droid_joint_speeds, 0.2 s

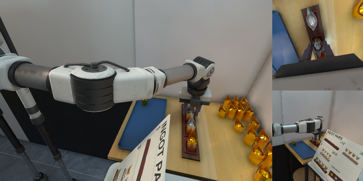R joints 11 88 -97 60 -83 76 -41, 863 247 805, 1 16 -99, 100 -2 1, 37. Torso joints 600. Base. Camera 754 -297 1233, -20 83 -53, 98 22 -2

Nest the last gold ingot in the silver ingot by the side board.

[0.05, 0.17, 0.08, 0.13, 0.08, 0.14, 0.09, 0.66, 0.000, 0.000, 0.000, 0.00]
